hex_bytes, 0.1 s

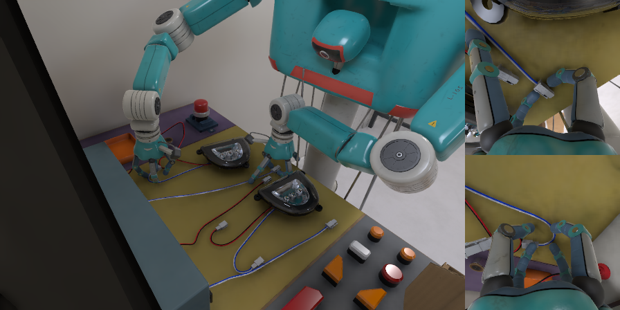R -200 521 556, -1 100 1, -97 -1 -24, 38, tips 0 -26 123, 25 0 123, 0 26 123, -23 0 122. L 146 543 597, -1 100 0, -57 -1 82, 21, tips 0 18 109, 94 0 111, 0 -16 108, -93 0 112. Base. Camera 1403, 2 63 78, 100 -3 0

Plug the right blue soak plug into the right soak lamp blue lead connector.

7D081681A800800800B25800800800800800800800800800800800800800800800800800800C4F8008008008388007CA800800800800800800800800800
